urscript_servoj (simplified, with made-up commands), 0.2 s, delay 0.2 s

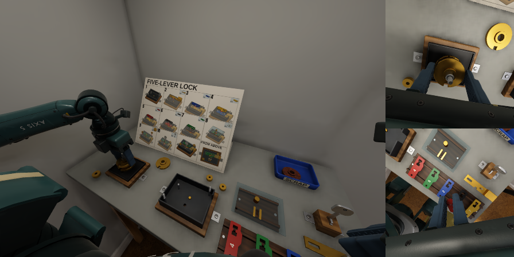R joints 118 56 -78 143 -60 90 -137, 253 -148 174, 14 14 -98, 74 -67 1, 12. L joints 91 98 -82 132 -84 92 -148, 296 378 61, 6 -5 -100, -4 -100 5, 55. Torso joints 315. Base. Head 24 34. Camera 110 36 401, 75 34 -56, 41 -91 0
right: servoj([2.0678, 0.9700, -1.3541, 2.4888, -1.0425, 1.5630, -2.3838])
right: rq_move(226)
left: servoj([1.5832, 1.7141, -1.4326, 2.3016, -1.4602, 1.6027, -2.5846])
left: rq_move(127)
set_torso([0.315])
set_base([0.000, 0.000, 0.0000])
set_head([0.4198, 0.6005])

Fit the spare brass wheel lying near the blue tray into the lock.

right: servoj([2.0676, 0.9714, -1.3539, 2.4883, -1.0423, 1.5634, -2.3858])
right: rq_move(254)
left: servoj([1.5786, 1.7194, -1.4377, 2.3024, -1.4591, 1.5854, -2.5900])
left: rq_move(149)
set_base([0.000, 0.000, -0.0001])
